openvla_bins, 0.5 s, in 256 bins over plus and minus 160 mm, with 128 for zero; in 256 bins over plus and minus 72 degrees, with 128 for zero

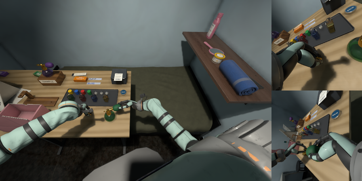R -101 97 642, -92 26 -31, -37 -22 90, 28, tips 15 16 104, 18 57 105, 3 57 105. L -284 145 658, 18 69 70, 37 62 -70, 4, tips 13 -30 104, 20 -46 105, 5 -47 105. Base. Head -24 48. Camera 652, 2 -63 -77

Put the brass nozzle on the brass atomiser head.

128 128 128 128 128 128 41 128 128 128 128 128 128 128 128 128 145 119 108 105 137 69 0 128 128 128 128 128 128 128 128 128 128 128 128 128 128
